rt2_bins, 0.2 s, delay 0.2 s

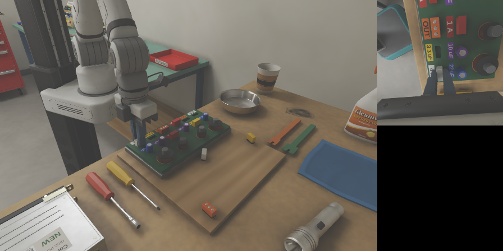R 434 -283 54, 1 -1 -100, 93 -36 1, 11. Camera 743 -713 443, -30 77 -55, 92 38 2

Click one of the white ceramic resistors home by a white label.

0 128 128 128 128 129 128 207
